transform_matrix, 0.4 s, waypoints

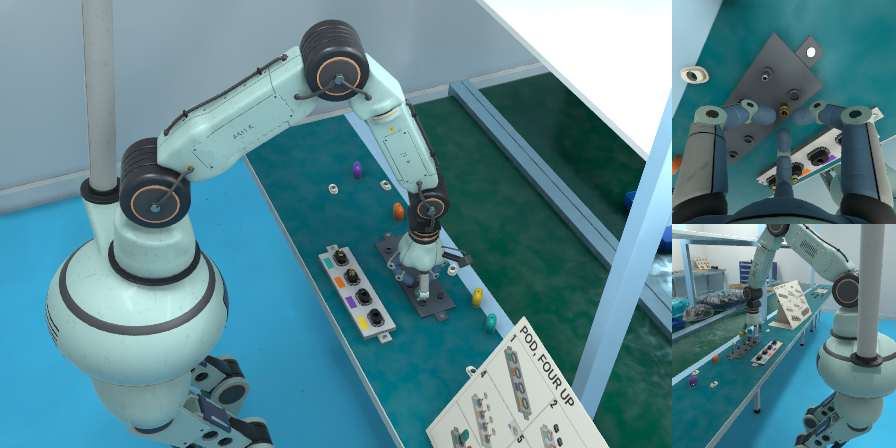R 446 -120 34, 1 0 -100, -98 -21 -1, 21, tips 0 -19 132, 16 9 132, -16 9 132. Base. Camera -189 -1161 1348, 29 67 -69, 92 -39 1
matrix: 0.207 -0.978 0.005 0.446 -0.978 -0.207 0.003 -0.120 -0.002 -0.006 -1.000 0.034; gripper: 0.021; thumb: 0.000 -0.019 0.132; index: 0.016 0.009 0.132; middle: -0.016 0.009 0.132
base: 0.000 0.000 0.000

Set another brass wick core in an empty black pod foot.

matrix: 0.207 -0.978 0.005 0.446 -0.978 -0.207 0.003 -0.121 -0.002 -0.006 -1.000 0.013; thumb: 0.000 -0.018 0.132; middle: -0.016 0.008 0.132
